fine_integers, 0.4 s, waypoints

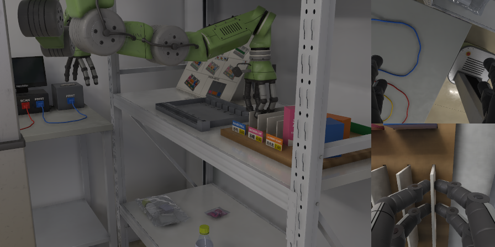R 577 -176 60, 0 -6 -100, -2 100 -6, 1, tips 18 -9 147, 18 9 148, -18 8 148, -18 -9 148. L 238 525 81, 0 0 -100, 32 -95 0, 126, tips 18 74 147, 18 -74 147, -18 -74 147, -18 74 147. Base. Camera -166 -1137 359, 45 85 -27, 89 -46 -1
57697,-17631,5988,266,-31387,869,123,1843,-861,14722,1842,861,14752,-1842,847,14753,-1842,-871,14759,23814,52492,8135,30985,5010,43,12610,1842,7401,14657,1842,-7407,14654,-1842,-7408,14654,-1842,7408,14653,0,0,0

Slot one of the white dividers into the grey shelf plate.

57698,-17605,6527,269,-31381,869,0,1842,2271,12397,1842,-3593,11061,-1842,-3648,11068,-1842,3584,10990,23855,52485,8126,30981,5008,32,12610,1842,7401,14657,1842,-7408,14653,-1842,-7409,14653,-1842,7408,14653,-2,5,1
